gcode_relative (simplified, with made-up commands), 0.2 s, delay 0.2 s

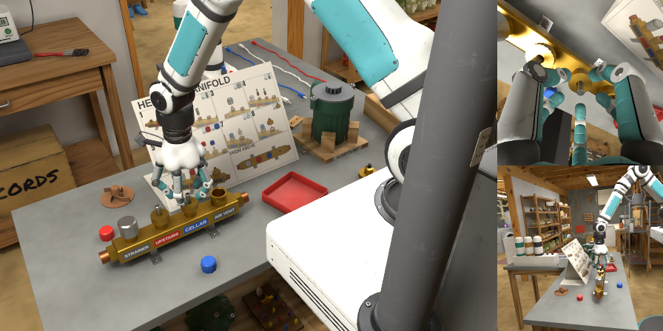R 537 187 136, 3 0 -100, -31 -95 -1, 49, tips 0 -33 146, 31 -10 146, 19 27 146, -19 26 146, -31 -10 146. Base. Camera -226 468 783, 70 -41 -59, -53 -85 -4

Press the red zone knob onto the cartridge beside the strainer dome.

G91 G1 X17.6 Y27.8 Z3.1 A1.9 B-6.0 C2.7 S53.2
